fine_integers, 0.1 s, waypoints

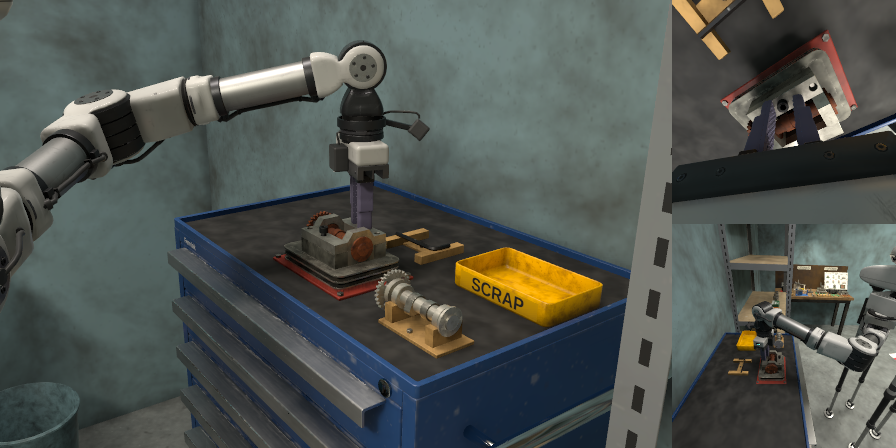R 791 -121 1037, -1 -1 -100, -67 -75 1, 22. Base. Camera -35 -618 1357, 79 52 -32, 55 -84 -1
79056,-12123,103705,29250,-11155,-43,2161,0,0,0

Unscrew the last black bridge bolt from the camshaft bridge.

79003,-12143,103718,29096,-11692,-33,0,-11,-32,1
